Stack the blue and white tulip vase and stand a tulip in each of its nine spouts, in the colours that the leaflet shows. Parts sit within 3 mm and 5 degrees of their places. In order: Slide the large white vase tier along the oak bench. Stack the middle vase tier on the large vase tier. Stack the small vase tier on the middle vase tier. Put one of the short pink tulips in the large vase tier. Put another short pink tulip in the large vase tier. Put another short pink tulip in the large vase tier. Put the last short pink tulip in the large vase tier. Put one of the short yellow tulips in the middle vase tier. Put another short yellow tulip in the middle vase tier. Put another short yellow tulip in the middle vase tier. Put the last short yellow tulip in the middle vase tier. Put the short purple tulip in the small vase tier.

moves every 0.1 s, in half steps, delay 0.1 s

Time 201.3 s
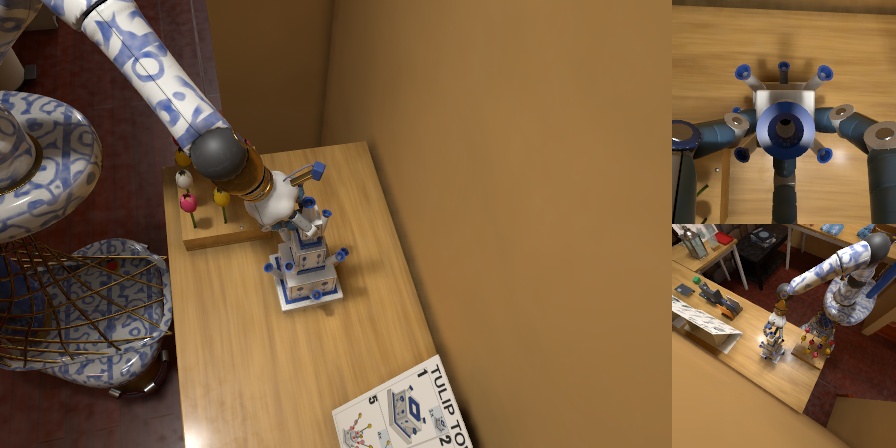C559 R501692367545588513481524405028t500473645i525515646m491506639e414599401

R502510501499498506500t500524489i476471481m509496495
R502510501500500504500
R500510500
R500510500499500502500
R500510500t500523489i476472481m507497495
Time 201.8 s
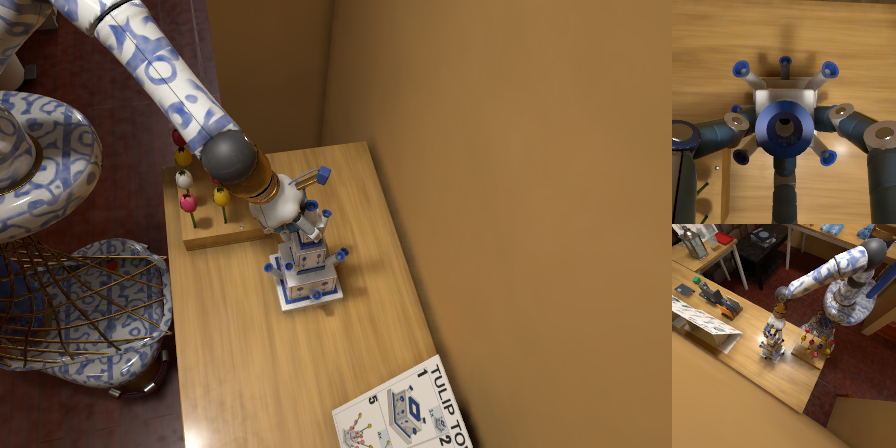C559 R501695368541590513480523405028t500473645i525515646m492506640e417602402

R500510500
R500510500m506497496
R500510500
R500506500
Rt500524488i475471480
